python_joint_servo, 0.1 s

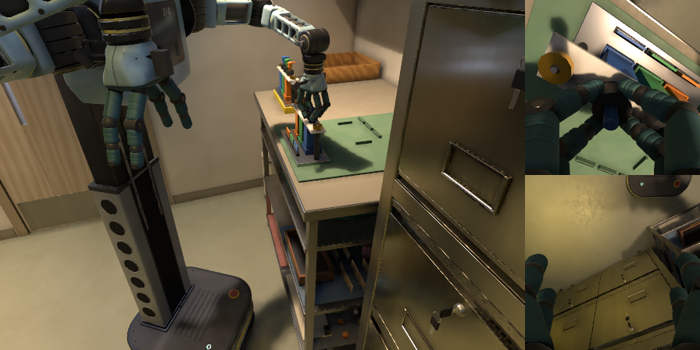R joints 99 94 -76 136 -73 106 134, 303 -329 1209, 0 0 -100, 0 100 0, 112, tips 19 -66 131, 19 66 131, -19 66 131, -19 -66 131. L joints 81 69 -96 112 -99 78 -168, 428 294 1015, 0 0 -100, -85 53 0, 11, tips 19 12 130, 19 -15 130, -19 -13 130, -19 13 130. Torso joints 840. Base. Camera 605 -694 1402, -29 80 -52, 95 31 -6
right.servo_j([1.732, 1.648, -1.322, 2.381, -1.275, 1.859, 2.345])
right.gripper.move(0.112)
right.move_thumb(0.019, -0.066, 0.131)
right.move_index(0.019, 0.066, 0.131)
right.move_middle(-0.019, 0.066, 0.131)
right.move_ring(-0.019, -0.066, 0.131)
left.servo_j([1.407, 1.196, -1.673, 1.949, -1.727, 1.357, -2.932])
left.gripper.move(0.011)
left.move_thumb(0.019, 0.012, 0.130)
left.move_index(0.019, -0.015, 0.130)
left.move_middle(-0.019, -0.013, 0.130)
left.move_ring(-0.019, 0.013, 0.130)
torso.move(0.840)
base.move(0.000, 0.000, 0.000)

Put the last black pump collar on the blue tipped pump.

right.servo_j([1.732, 1.647, -1.322, 2.380, -1.275, 1.859, 2.346])
left.servo_j([1.406, 1.193, -1.673, 1.947, -1.728, 1.358, -2.929])
left.gripper.move(0.000)
left.move_thumb(0.019, 0.011, 0.129)
left.move_index(0.019, -0.012, 0.129)
left.move_middle(-0.018, -0.009, 0.129)
left.move_ring(-0.018, 0.009, 0.129)
